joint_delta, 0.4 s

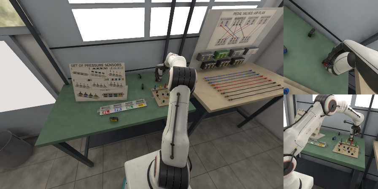R joints 27 41 68 13 45 -53, 784 -287 894, 0 0 -100, 100 -3 0, 18, tips 21 47 177, 34 86 178, 9 87 178, -14 57 94, -30 56 84. Torso joints 422. Base. Camera 21 131 1492, 68 -21 -70, -30 -95 0

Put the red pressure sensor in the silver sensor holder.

R500500500500500500482t500508498i499494499m500495499r500500499l501500500 B500500500
